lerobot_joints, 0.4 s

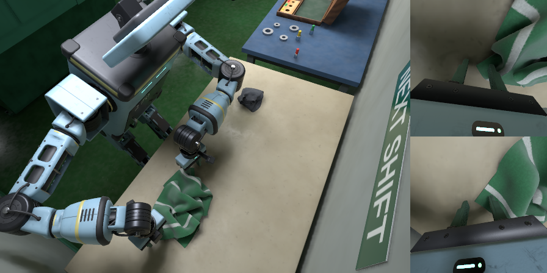R joints 95 81 -77 117 82 -83 -137, 410 -425 842, 1 0 -100, 14 99 0, 45. L joints 110 -9 -93 87 81 -88 82, 387 -136 841, 1 0 -100, -25 -97 -1, 45. Torso joints 386. Base. Camera 696 -494 1730, -32 47 -82, 86 50 -5
{"right_j1.pos": 95.4, "right_j2.pos": 81.5, "right_j3.pos": -76.8, "right_j4.pos": 116.7, "right_j5.pos": 82.5, "right_j6.pos": -82.6, "right_j7.pos": -136.7, "right_grip.pos": 41, "left_j1.pos": 109.7, "left_j2.pos": -8.9, "left_j3.pos": -93.1, "left_j4.pos": 86.8, "left_j5.pos": 80.8, "left_j6.pos": -88.1, "left_j7.pos": 81.9, "left_grip.pos": 40, "t1.pos": 385.8, "forward.pos": 0.0, "left.pos": 0.0, "turn_left.pos": 0.0}

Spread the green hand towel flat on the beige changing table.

{"right_j1.pos": 94.0, "right_j2.pos": 81.1, "right_j3.pos": -77.4, "right_j4.pos": 116.0, "right_j5.pos": 81.4, "right_j6.pos": -80.7, "right_j7.pos": -136.9, "right_grip.pos": 41, "left_j1.pos": 108.4, "left_j2.pos": -8.9, "left_j3.pos": -93.9, "left_j4.pos": 85.9, "left_j5.pos": 79.9, "left_j6.pos": -87.1, "left_j7.pos": 81.2, "left_grip.pos": 40, "t1.pos": 385.5, "forward.pos": -0.1, "left.pos": 0.2, "turn_left.pos": 0.0}
